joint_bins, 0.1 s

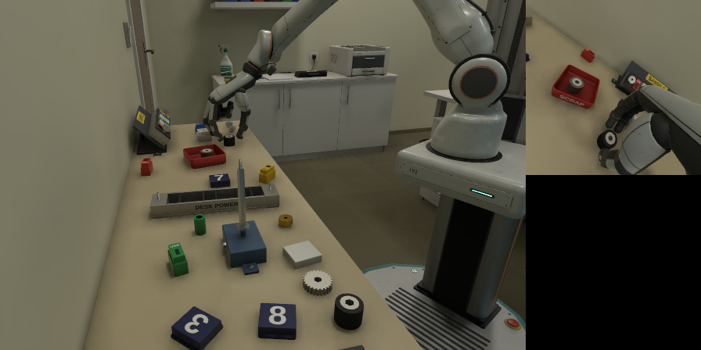R joints 68 30 98 40 35 -86, 396 -564 38, 0 0 -100, 87 -48 0, 42, tips 22 35 177, 34 97 178, 9 99 178, -14 57 93, -30 55 84. Torso joints 470. Camera 982 350 366, -57 -72 -40, -78 62 -1

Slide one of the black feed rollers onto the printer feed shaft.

128 128 129 130 127 126 64 128 128 128 128 126 128 128 127 128 128 128 128 128 128 128 128
